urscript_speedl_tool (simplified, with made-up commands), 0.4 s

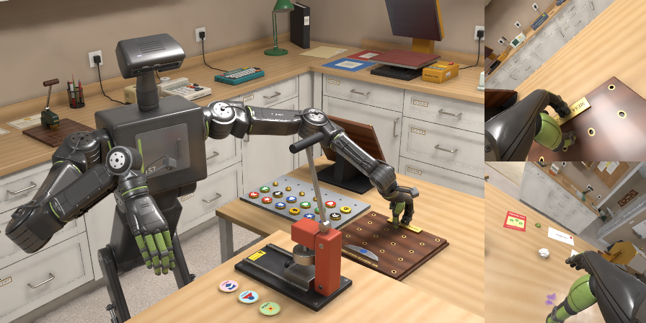R -215 708 1116, 0 100 0, 52 0 -85, 96, tips 15 -12 123, 21 106 124, 4 106 125, -13 107 122, -28 104 102. L 488 978 1683, 0 100 -2, -72 -2 -69, 34, tips 15 -22 124, 23 -70 125, 6 -71 125, -10 -40 66, -22 -39 59. Base. Camera 1822, -2 40 92, 100 4 0

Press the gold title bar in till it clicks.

right: speedl(in_tool([-0.001, -0.001, 0.000, 0.00, 0.01, 0.00]), a=5)
right: rq_move(0)
right: set_thumb([0.000, 0.000, 0.000])
right: set_index([0.000, 0.000, 0.000])
right: set_middle([0.000, 0.000, 0.000])
right: set_ring([0.000, 0.000, 0.000])
right: set_little([0.000, 0.000, 0.000])
left: speedl(in_tool([-0.003, 0.001, -0.010, 0.00, 0.00, 0.00]), a=5)
left: rq_move(150)
left: set_thumb([0.000, 0.000, 0.000])
left: set_index([0.002, -0.005, -0.001])
left: set_middle([0.002, -0.004, 0.002])
left: set_ring([0.000, 0.000, 0.000])
left: set_little([0.000, 0.000, 0.000])
set_base([0.000, 0.000, 0.000])
